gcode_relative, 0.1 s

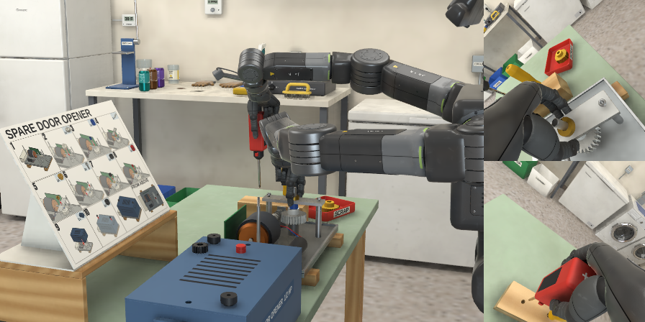R 631 -402 269, 0 0 -100, 0 -100 0, 36, tips 15 21 124, 23 72 125, 6 72 125, -10 43 56, -22 42 50. L 480 -231 137, 0 0 -100, -1 100 0, 37, tips 14 -20 125, 23 -71 125, 6 -71 125, -10 -43 56, -22 -42 51. Base. Camera 11 1463 630, 33 -92 -22, -94 -34 0

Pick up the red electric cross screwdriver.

T1 G91 G1 X0.0 Y0.0 Z0.0 A0.0 B0.0 C0.0 S21.0
T2 G91 G1 X0.0 Y0.0 Z0.0 A0.0 B0.0 C0.0 S39.5
T2 M100 (thumb) -0.1 1.4 0.0
